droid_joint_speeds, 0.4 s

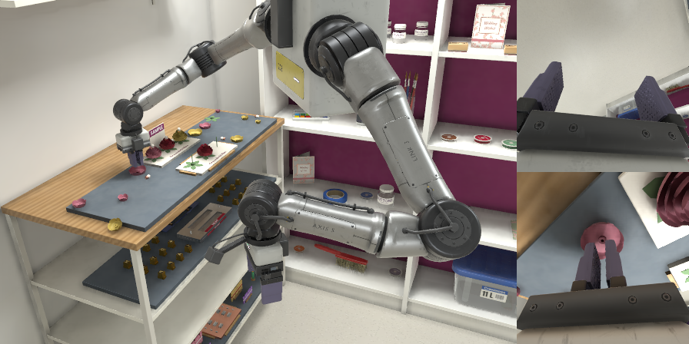R joints 41 57 -65 86 66 -72 -84, 484 -421 58, 0 0 -100, -93 -36 0, 11. L joints -22 44 1 133 42 -101 28, 267 363 112, 0 0 -100, 0 -100 0, 94. Torso joints 549. Base. Camera 462 1119 742, -22 -87 -45, -96 27 -4

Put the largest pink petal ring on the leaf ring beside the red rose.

[0.00, -0.02, 0.00, -0.03, 0.00, 0.01, -0.01, 0.88, 0.00, 0.00, 0.00, 0.00, 0.00, 0.00, 0.00, 0.00, 0.000, 0.000, 0.000, 0.000]
